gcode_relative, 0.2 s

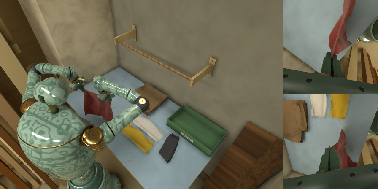R 393 -75 293, 26 0 -97, -97 1 -26, 2. L 391 171 292, 26 1 -97, -97 0 -26, 3. Base. Camera -227 -674 1158, 62 34 -70, 46 -89 -2

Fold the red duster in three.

T1 G91 G1 X15.7 Y-0.3 Z-14.8 A0.1 B-1.7 C-0.1 S2.3
T2 G91 G1 X15.9 Y0.7 Z-14.8 A0.0 B-1.3 C0.0 S2.7
